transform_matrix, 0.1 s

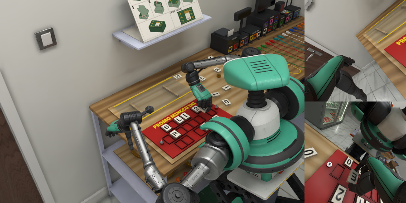R 388 -53 915, 0 0 -100, -100 1 0, 24, tips 15 20 124, 15 73 125, 6 44 64, -10 41 57, -22 42 52. L 420 414 981, -1 1 -100, -100 0 1, 96, tips 15 12 123, 21 -106 124, 4 -106 125, -13 -107 122, -28 -104 102. Base. Camera -387 874 1898, 62 -48 -62, -64 -77 -5
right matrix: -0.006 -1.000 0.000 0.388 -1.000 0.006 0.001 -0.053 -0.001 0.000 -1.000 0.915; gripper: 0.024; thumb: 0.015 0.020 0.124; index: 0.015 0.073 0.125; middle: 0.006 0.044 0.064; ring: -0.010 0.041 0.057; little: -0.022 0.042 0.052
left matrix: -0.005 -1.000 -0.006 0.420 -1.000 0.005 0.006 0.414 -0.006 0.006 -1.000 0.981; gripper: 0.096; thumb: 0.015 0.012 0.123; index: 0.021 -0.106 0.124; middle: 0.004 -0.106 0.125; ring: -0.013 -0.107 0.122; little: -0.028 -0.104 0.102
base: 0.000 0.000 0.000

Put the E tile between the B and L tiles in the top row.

right matrix: -0.006 -1.000 0.007 0.409 -1.000 0.006 0.007 0.006 -0.007 -0.007 -1.000 0.915; gripper: 0.009; thumb: 0.016 0.033 0.122; index: 0.016 0.059 0.122; ring: -0.010 0.042 0.057; little: -0.021 0.042 0.052
left matrix: -0.005 -1.000 -0.006 0.419 -1.000 0.005 0.005 0.414 -0.005 0.006 -1.000 0.981
